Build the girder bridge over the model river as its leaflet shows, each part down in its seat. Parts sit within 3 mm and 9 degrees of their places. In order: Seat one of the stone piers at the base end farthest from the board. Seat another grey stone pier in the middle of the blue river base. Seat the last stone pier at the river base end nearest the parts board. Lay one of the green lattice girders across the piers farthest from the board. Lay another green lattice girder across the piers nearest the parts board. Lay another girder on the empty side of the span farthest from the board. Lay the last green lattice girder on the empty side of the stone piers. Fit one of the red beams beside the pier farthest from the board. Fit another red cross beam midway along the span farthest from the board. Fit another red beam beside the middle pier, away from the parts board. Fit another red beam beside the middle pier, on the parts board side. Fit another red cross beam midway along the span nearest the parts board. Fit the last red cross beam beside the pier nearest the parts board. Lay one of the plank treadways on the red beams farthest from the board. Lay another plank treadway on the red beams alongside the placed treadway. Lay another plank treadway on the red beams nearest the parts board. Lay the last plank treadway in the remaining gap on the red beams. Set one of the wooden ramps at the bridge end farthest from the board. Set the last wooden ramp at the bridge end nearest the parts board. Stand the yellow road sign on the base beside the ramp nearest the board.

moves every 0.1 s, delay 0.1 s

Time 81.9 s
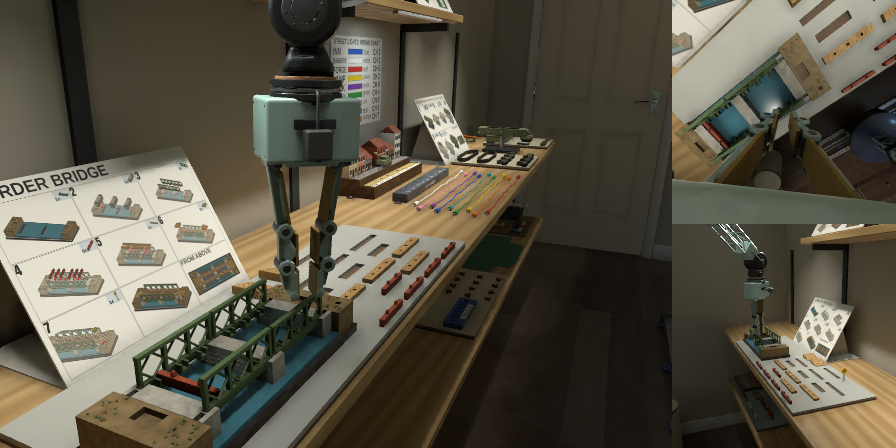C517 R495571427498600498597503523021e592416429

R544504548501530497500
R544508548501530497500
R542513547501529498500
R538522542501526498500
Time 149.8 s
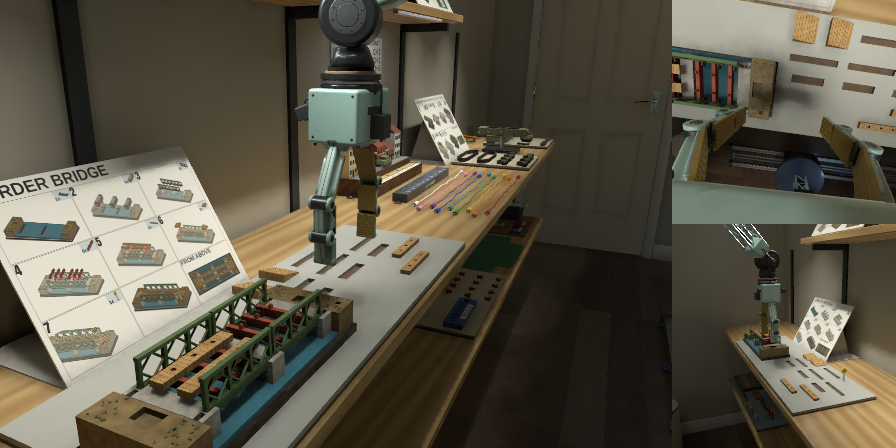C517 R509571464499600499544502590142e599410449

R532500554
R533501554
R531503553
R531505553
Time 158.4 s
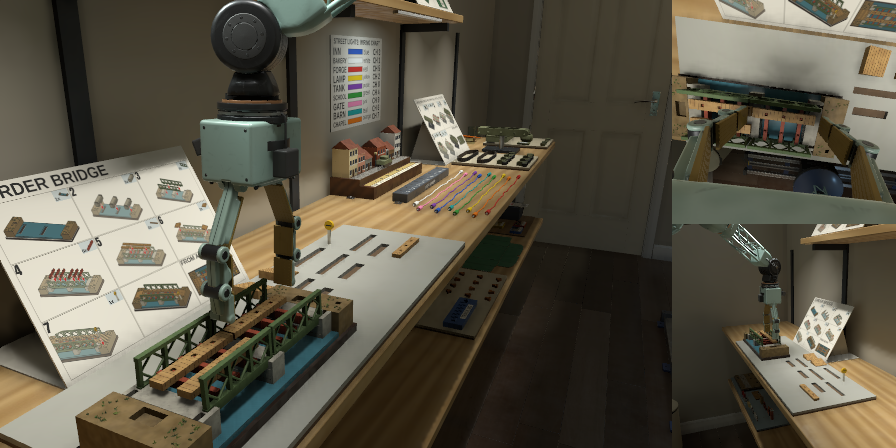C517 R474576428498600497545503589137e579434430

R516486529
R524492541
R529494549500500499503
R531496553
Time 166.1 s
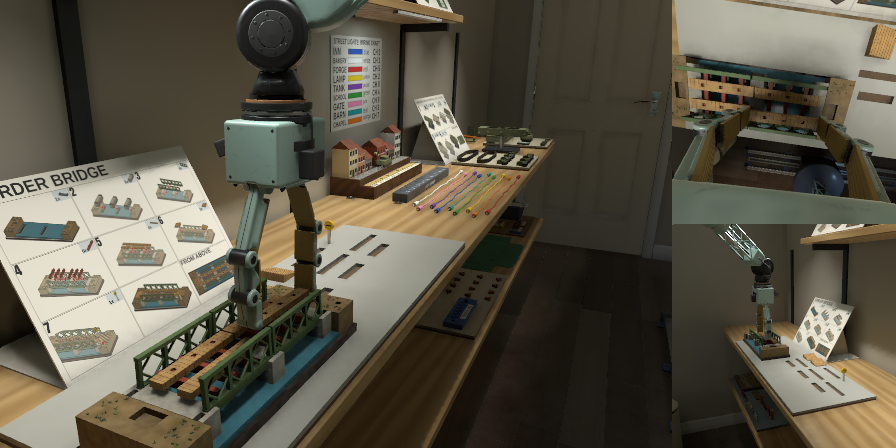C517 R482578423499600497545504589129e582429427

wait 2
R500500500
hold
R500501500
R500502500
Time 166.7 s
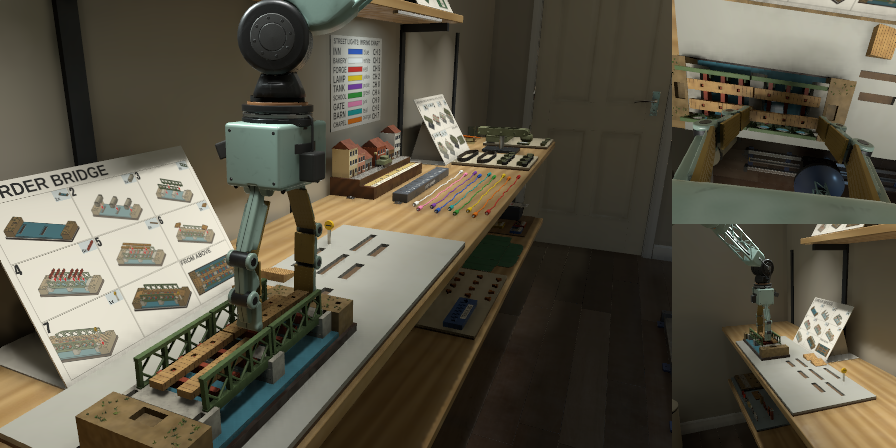C517 R482579423498600496544504589129e582430427

R500504500
R500506500
R500506500
R500505500
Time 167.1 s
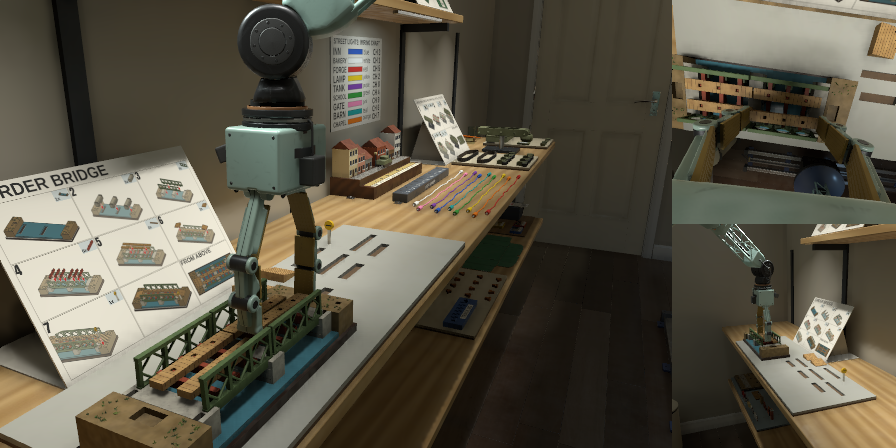C517 R482581423498600496544504589129e581431427

R500505500
R500504500
R500503500
hold
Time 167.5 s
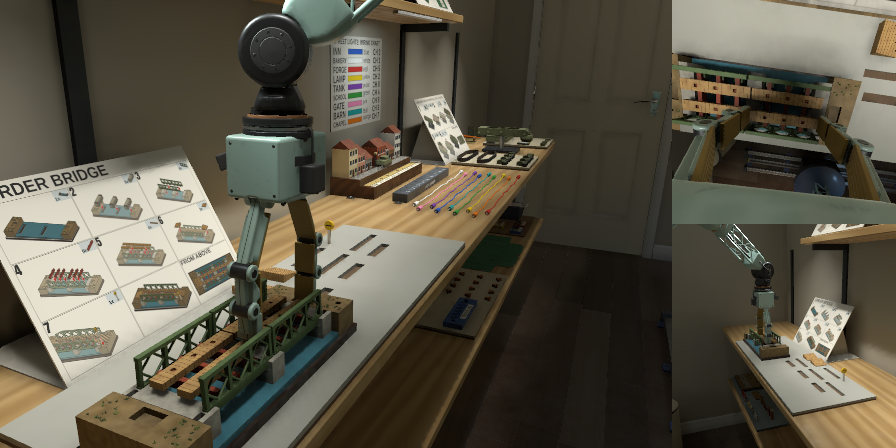C517 R482583423498600496544504589129e581432427

hold
R500500500500501500508
hold
hold
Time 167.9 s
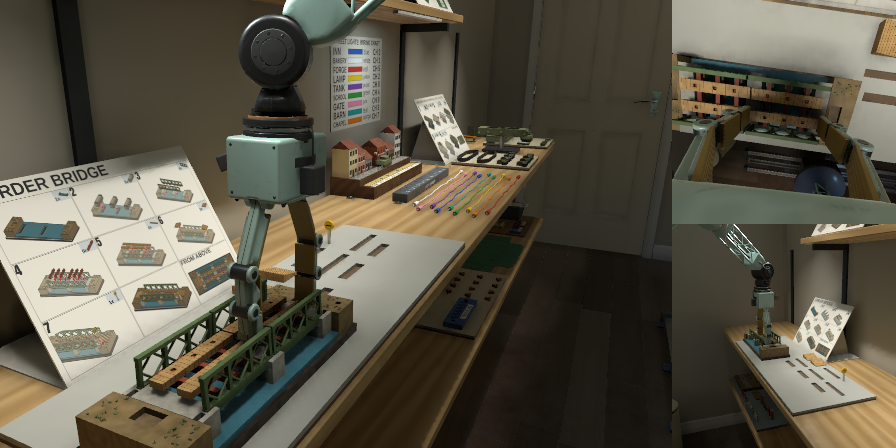C517 R482583423498600496545504589129e581432427

hold
hold
hold
R500494500
R500487501
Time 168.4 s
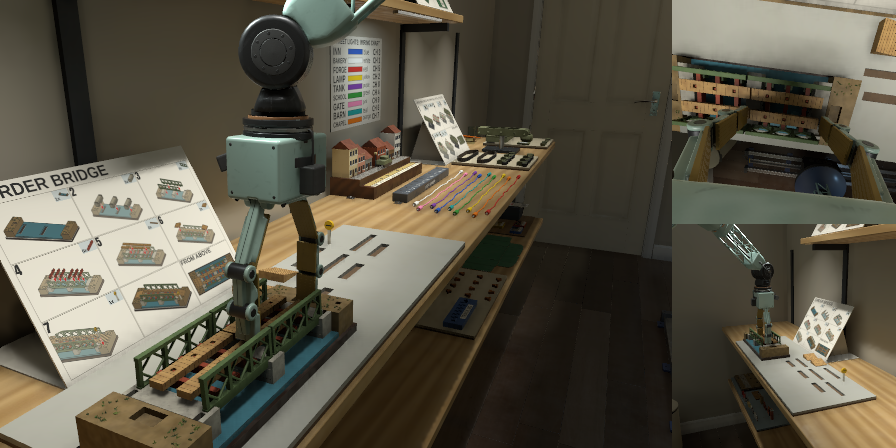C517 R482582423498600496545504589137e581431427

R500479502500501500500
R498476506500504500500
R495480516500512499500
R491486529500521499482
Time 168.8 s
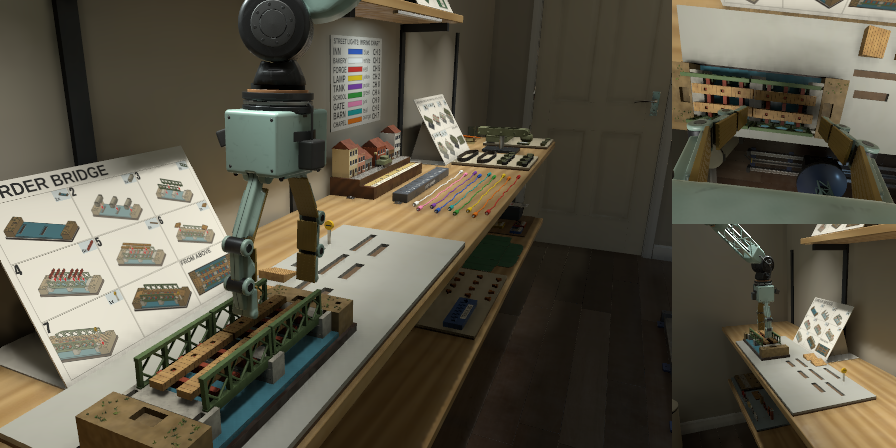C517 R481574425498600497549504587137e583428428

R486492541500529498500
R484494549500535498465
R483498553501538499500
R484500553501538499461
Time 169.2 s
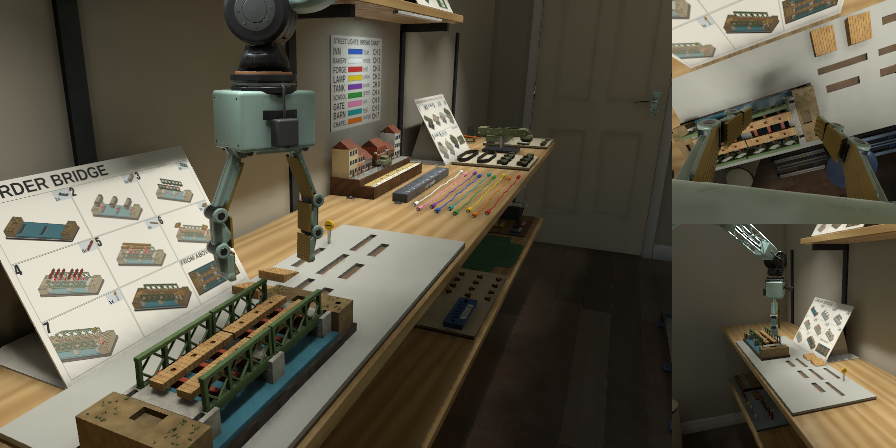C517 R474570446499600498587502550108e580433439

R484501553501538499500
R483506553501538500472
R483511552502538500500
R484517550502536500500
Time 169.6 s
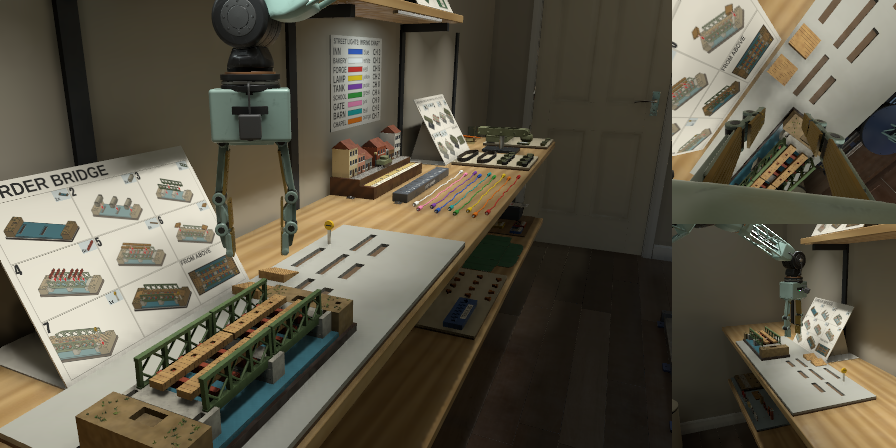C517 R467572468500600498600499494066e575444452

R486528544502531500500
R489534535502525501500
R492535522502516502500
R496529510502508502500
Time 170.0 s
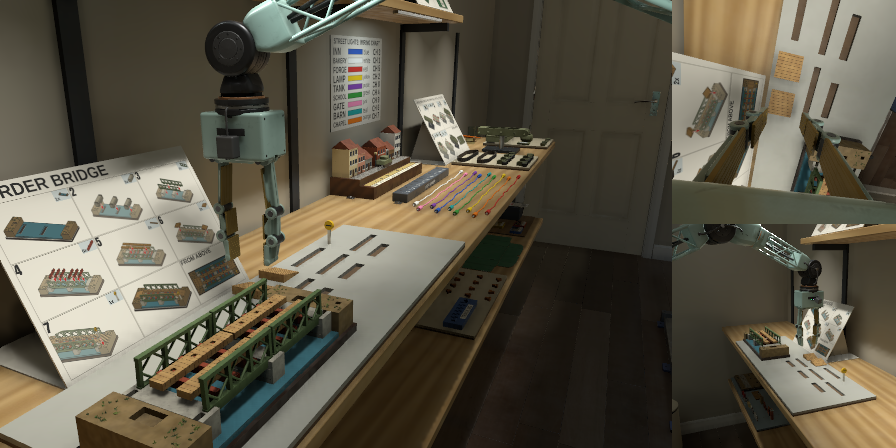C517 R463583483501600499591498459066e570456459

R499520503
R500513501
R500507500
R500503499
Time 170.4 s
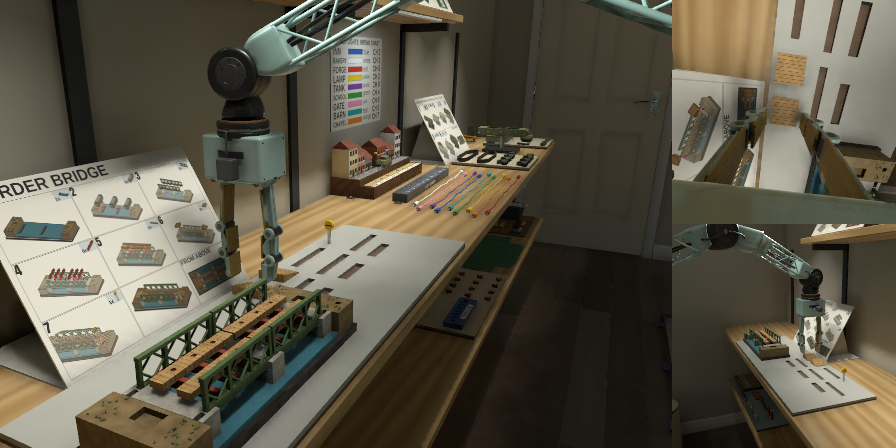C517 R462591484500600500590500455066e569461461

hold
R500501500
hold
hold
R500503500500500499500
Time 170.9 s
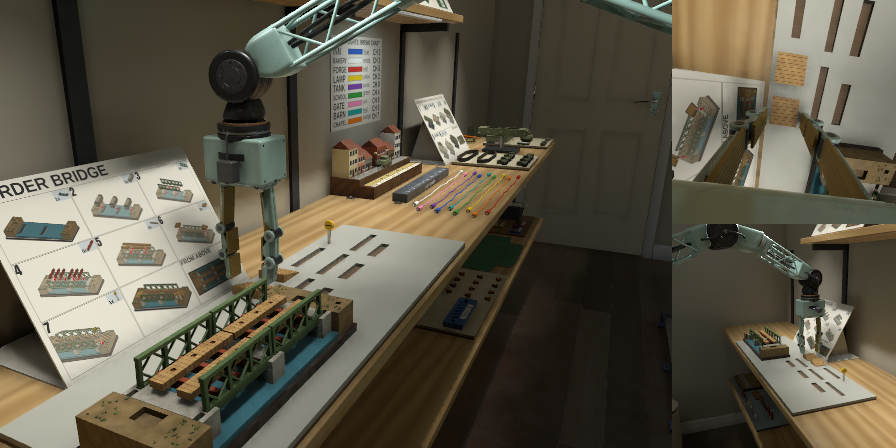C517 R462591484500600501590500456066e569461461

R500507500
R499510500500501499500
R499509500
R499508500
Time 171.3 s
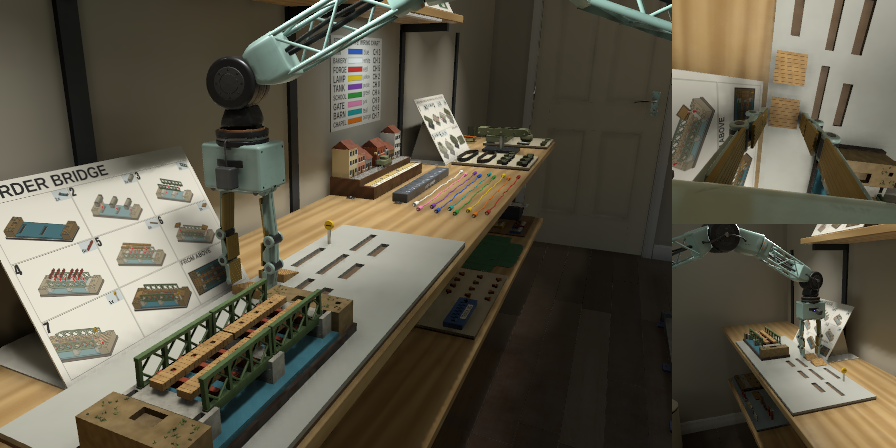C517 R462594484501600500589499455066e567464461

R500508500
R501506500
R500504500501500500487
R500502500
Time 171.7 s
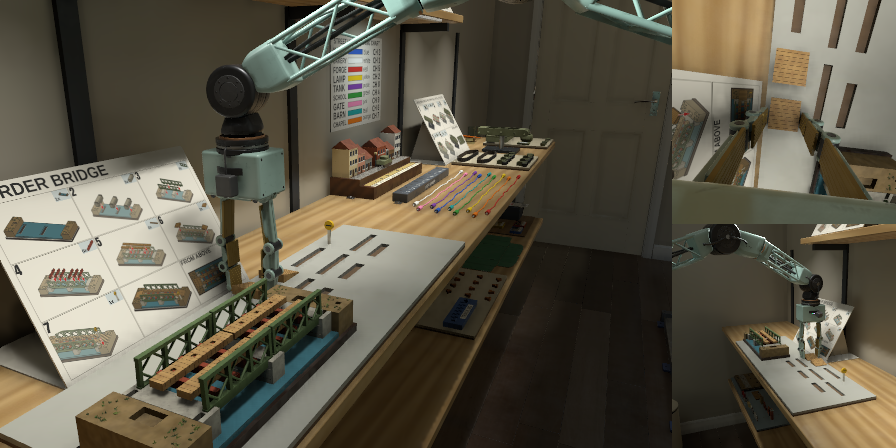C517 R462597484501600501589499455066e567466461

hold
hold
hold
hold
R500499500500500500495
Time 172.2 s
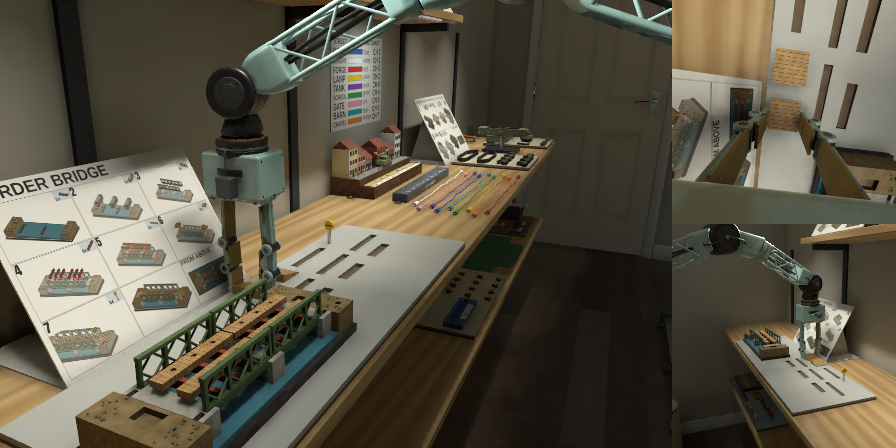C517 R462598484501600501589499455057e567466461

R500494500
R500487500
R500475499500498500500
R499464496499496500500
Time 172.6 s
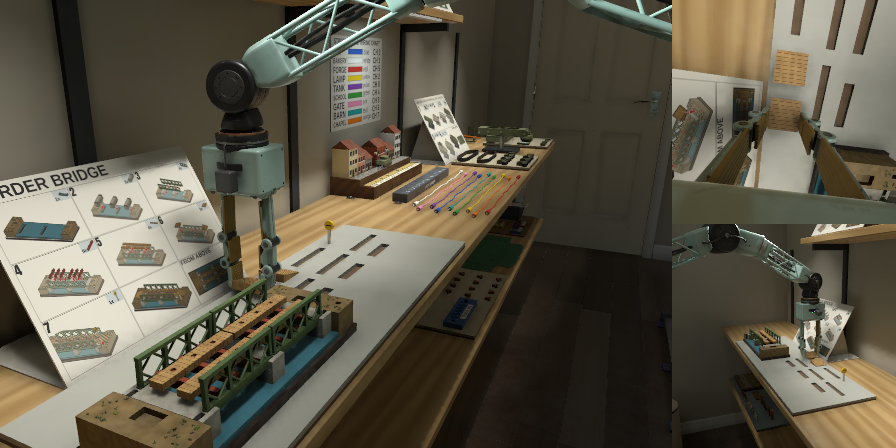C517 R462592484501600501590500456057e568462460

R499455486499489500500
R498454476500481499500
R497459467500474499500
R496467462500469499500
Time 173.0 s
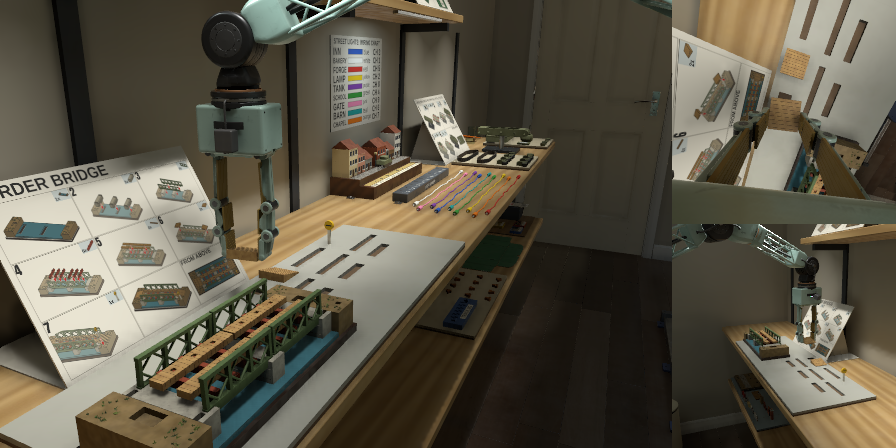C517 R461573475500600501598500481057e571452454

R496475459500466499500
R496481456499464499500
R496485455499463499500
R496488455499463499500
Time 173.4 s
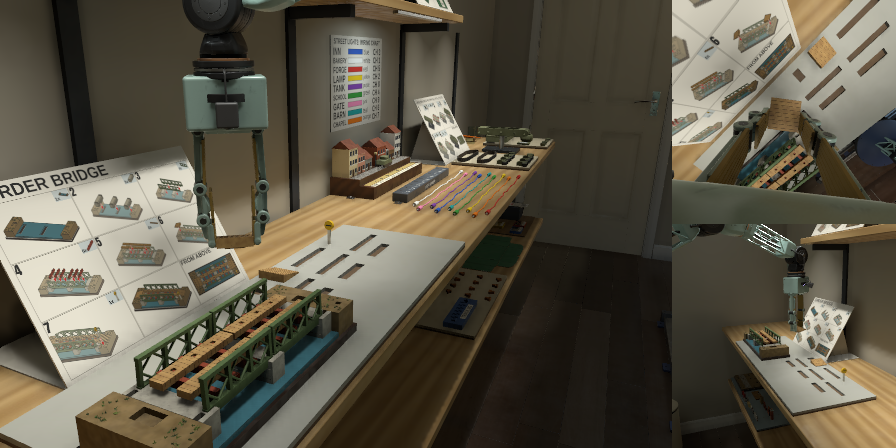C517 R460565459500600501596499527057e572448446

R496491455499463499500
R495494455499463500500
R495495454499463500500
R496496454499463500500
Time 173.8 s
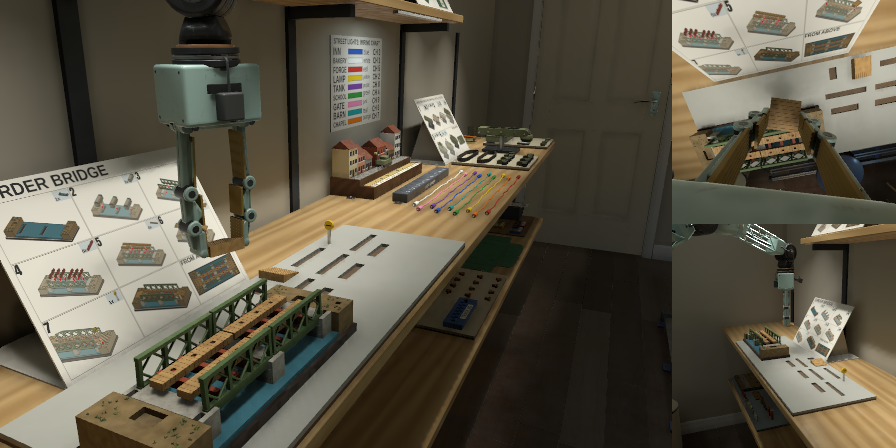C517 R458561437500600501562499579057e572447433

R496498455499463500500
R496499455499462500500
R496499455499462500500
R495500454499463500500
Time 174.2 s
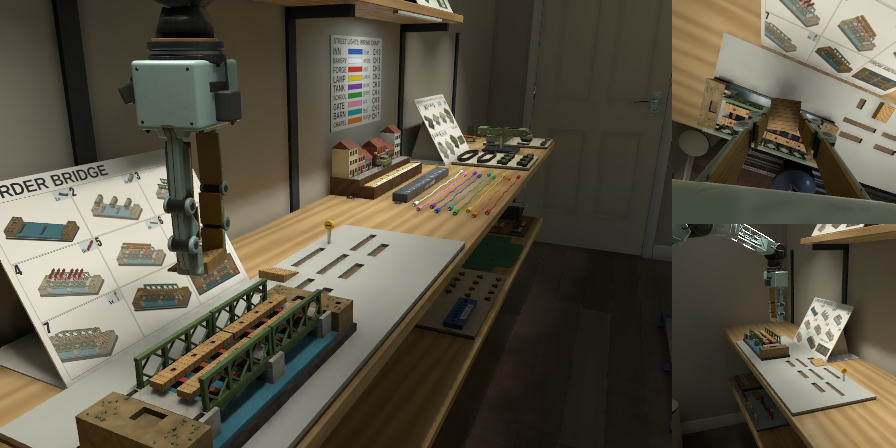C517 R456560417500600501509499600057e571448422

R495500454499463500500
R496500454499462500500
R496500454499462500500
R496502455499463500500
